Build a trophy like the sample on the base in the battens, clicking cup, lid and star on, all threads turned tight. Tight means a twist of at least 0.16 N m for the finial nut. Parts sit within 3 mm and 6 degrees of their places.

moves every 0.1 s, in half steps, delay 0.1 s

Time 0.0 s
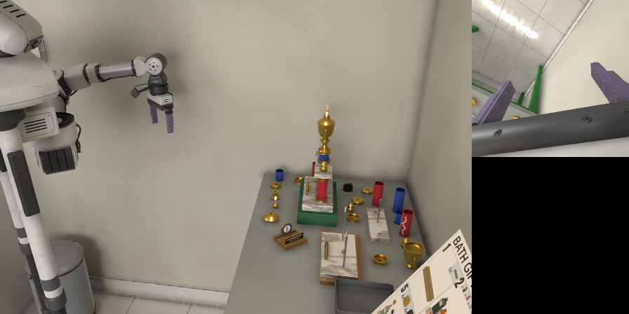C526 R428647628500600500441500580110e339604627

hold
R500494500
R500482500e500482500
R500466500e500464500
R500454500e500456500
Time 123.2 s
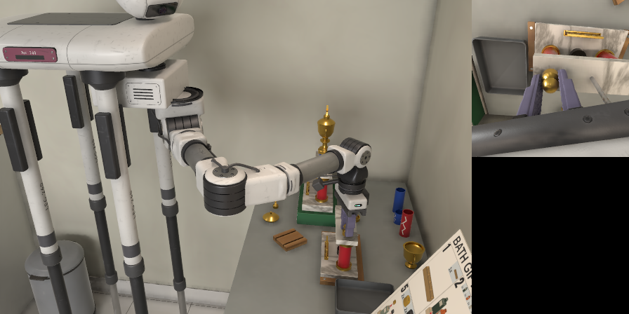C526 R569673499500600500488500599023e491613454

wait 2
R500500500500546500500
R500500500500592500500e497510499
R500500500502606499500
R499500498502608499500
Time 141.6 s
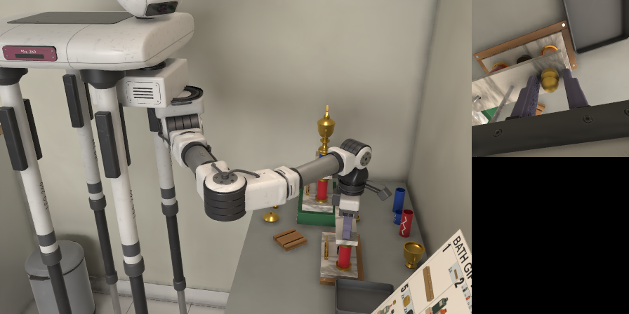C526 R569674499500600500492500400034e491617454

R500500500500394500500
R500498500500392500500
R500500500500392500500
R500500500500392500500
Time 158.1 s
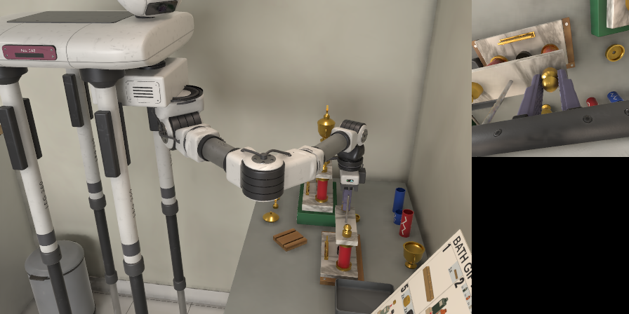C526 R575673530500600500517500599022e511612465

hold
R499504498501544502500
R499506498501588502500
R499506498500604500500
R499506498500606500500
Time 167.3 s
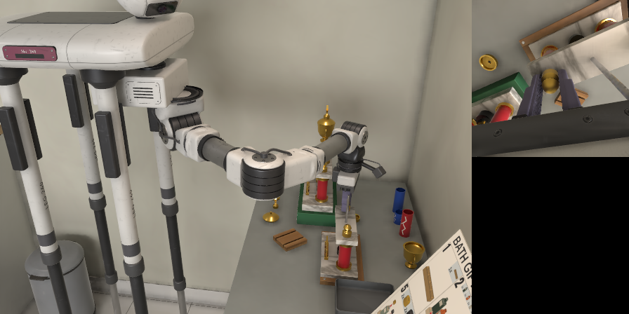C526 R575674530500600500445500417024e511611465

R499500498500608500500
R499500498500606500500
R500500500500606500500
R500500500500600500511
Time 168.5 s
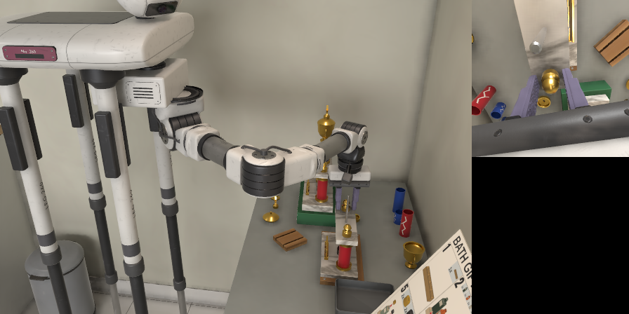C526 R575674530500600500400500498035e511609465

R500500500500392500500
R500500500500392500500
R500500500500392500500
R500500500500392500500
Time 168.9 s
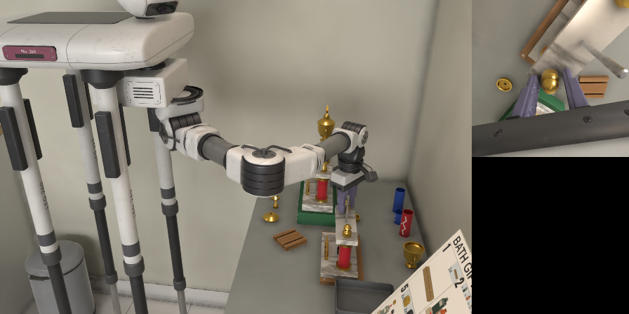C526 R575674530500600500441500419035e511609465

R500500500500394500500
R500500500500394500500
R500500500500392500500
R500500500500392500500
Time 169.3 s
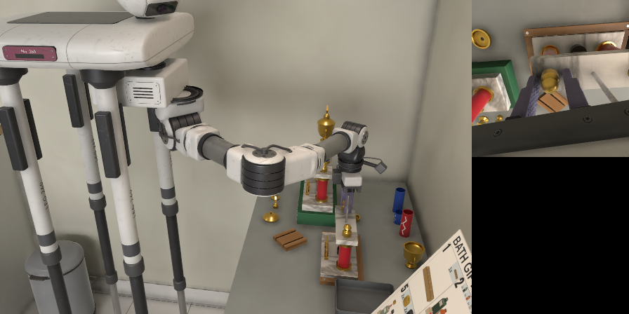C526 R575674530499600500508500400035e511609465

R500500500500392500500
R500500500500392500500
R500500500500392500500
R500500500500392500500
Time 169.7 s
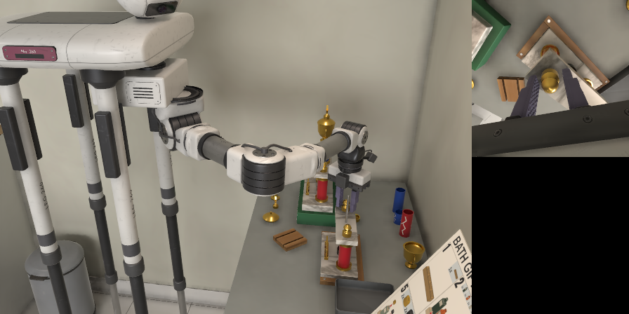C526 R575674530500600500585500447035e512609465

R500500500500394500500
R499500498500394500500e498530496
R499500498500392500500
R500500500500392500500
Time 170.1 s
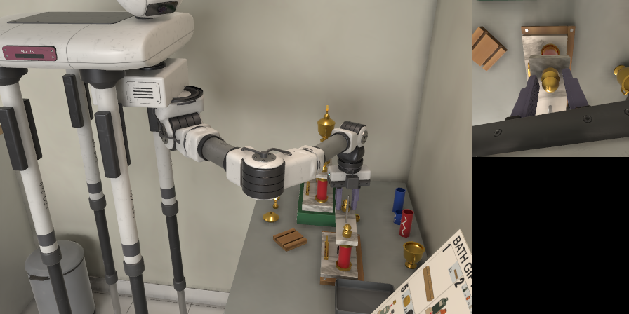C526 R575674530500600500597500525035e511612465

R500500500500392500500
R501500502501392502500
R500500500500392500500
R500500500500392500500e499502498
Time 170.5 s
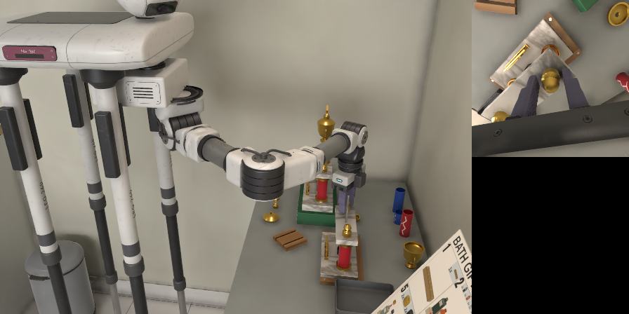C526 R575674530500600500548500588035e511611465

R500500500500394500500
R500500500500394500500
R500500500498400501500
R500500500498436501500
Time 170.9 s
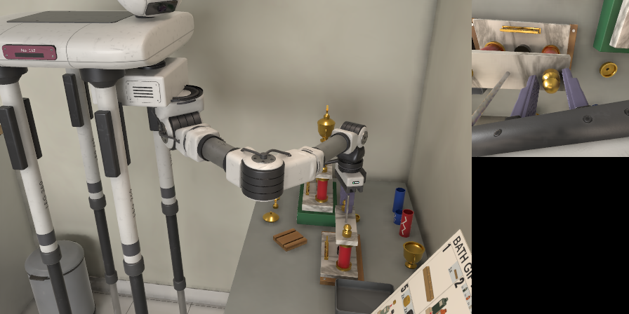C526 R575674530500600500472500596035e511611465

R500500500500478500500
hold
R500500500500500500479
hold
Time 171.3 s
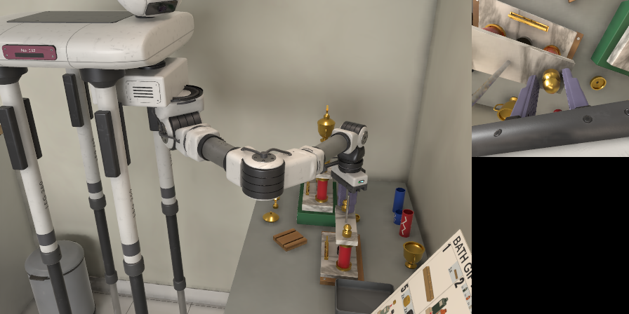C526 R575674530500600500462500593035e511611465

hold
hold
hold
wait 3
R500498500500546500500e499508498
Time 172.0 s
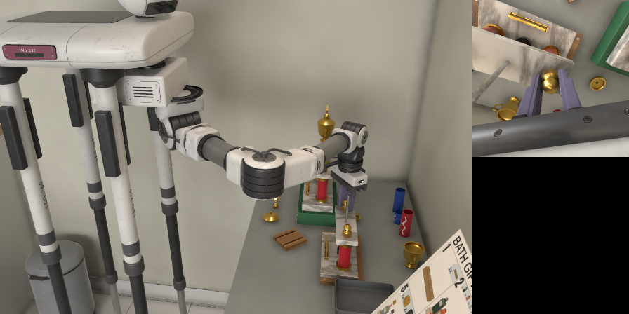C526 R575674530500600500462500592024e511611465

R500498500500592500500
R502498499500606500500
R501498497500606500500
R501498497499608498500
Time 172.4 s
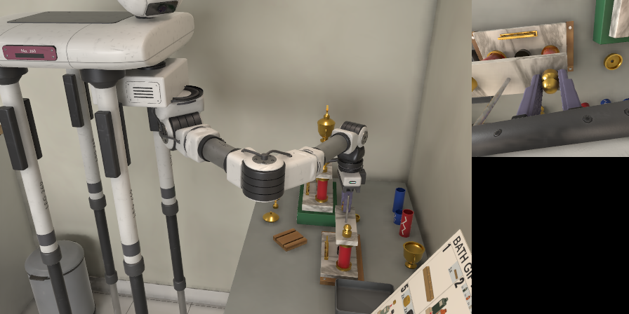C526 R575674530500600500525500597024e511612465

R501498497499608498500
R501498497500608500500e499506498
R501498497500608500500
R501498497500608500500
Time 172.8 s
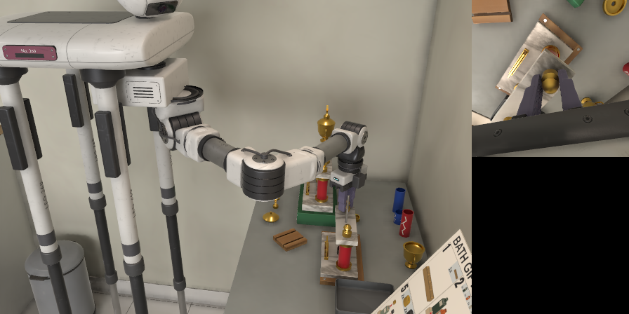C526 R575674530500600500588500548024e511612465

R499498498499608498500
R499498498499608498500
R499498498500608500500
R499498498500608500500
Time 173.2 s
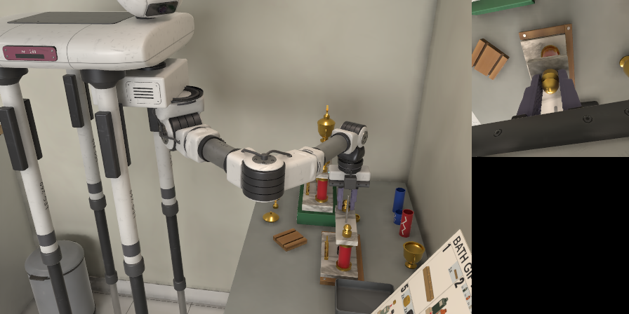C526 R575674530500600500598500479024e511612465

R499498498500608500500
R499498498500608500500
R499498498500608500500
R499498498500608500500
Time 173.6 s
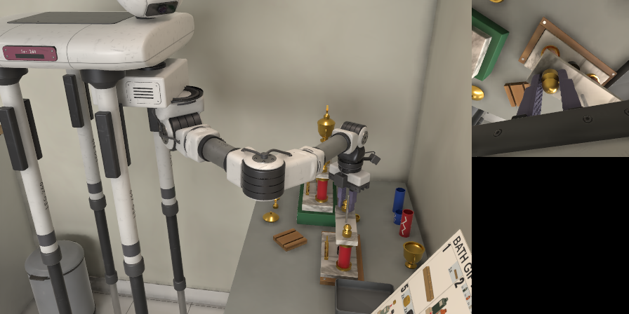C526 R575674530500600500552500414024e511611465

R499498498500608500500
R499498498500608500500
R499498498500608500500
R497498499500608500500
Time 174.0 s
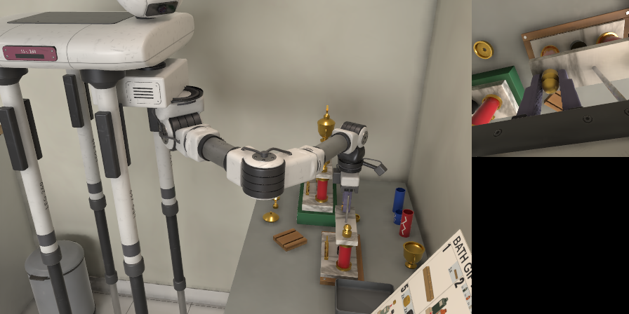C526 R575674530500600500463500407024e511610465

R497498499500608500500
R499498498500608500500
R500498500500608500500
R500498500500608500500
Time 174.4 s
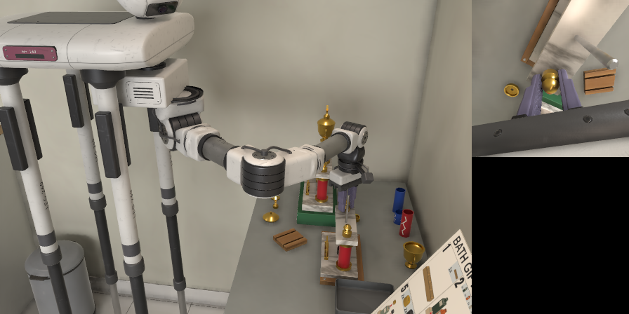C526 R575674530500600500407500463024e511609465

R500498500500600500510
R500498500500562500500
R500498500500522500500
hold
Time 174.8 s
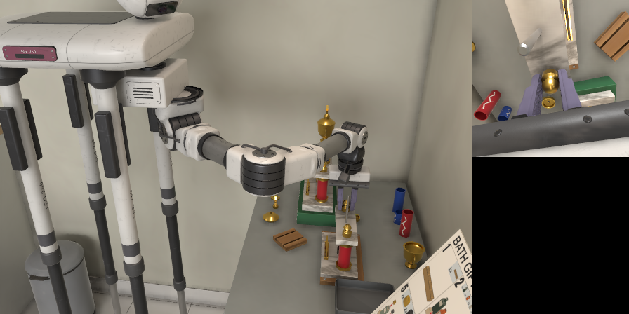C526 R575674530500600500402500519024e511609465

hold
hold
hold
hold
R500500500500454500500
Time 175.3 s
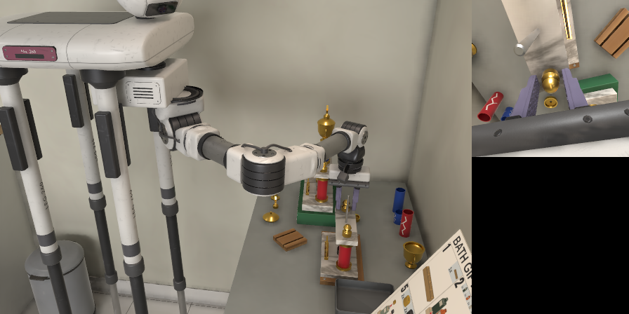C526 R575674530500600500402500521034e511609465

R500500500500408500500
R500500500500394500500
R500500500500394500500
R500500500500392500500
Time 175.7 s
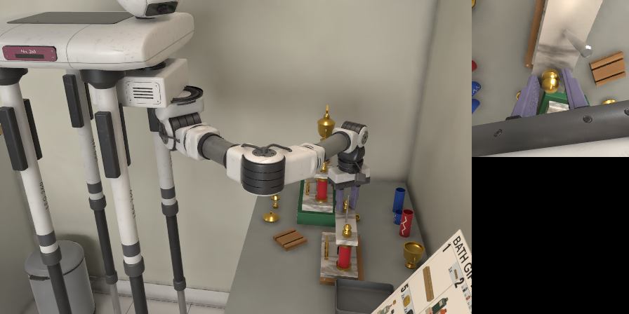C526 R575674530500600500414500449034e511608465

R500500500500392500500
R500500500500392500500
R500500500500392500500
R500500500500392500500
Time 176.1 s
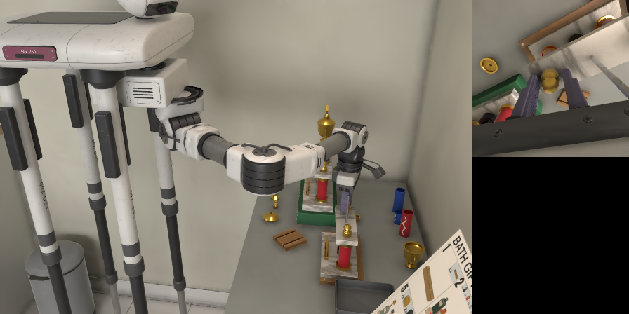C526 R575674530500600500478500402034e511608465

R500500500500392500500
R500500500500392500500
R500500500500394500500
R500500500500394500500
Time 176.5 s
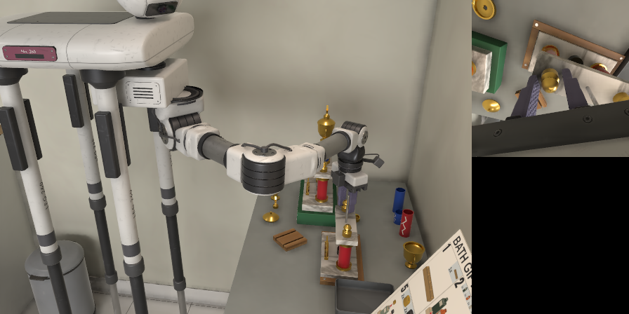C526 R575674530500600500556500417034e511608465

R500500500500392500500
R500500500500392500500
R500500500500392500500
R500500500500392500500e498534496
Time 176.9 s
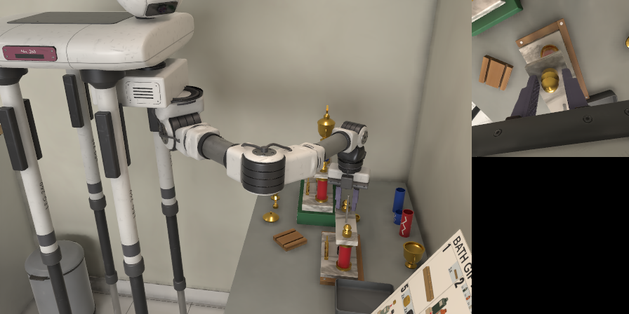C526 R575674530500600500599500484034e511608465

R500500500500392500500
R500502500500394500500
R499500498498394501500
R500500500498392501500
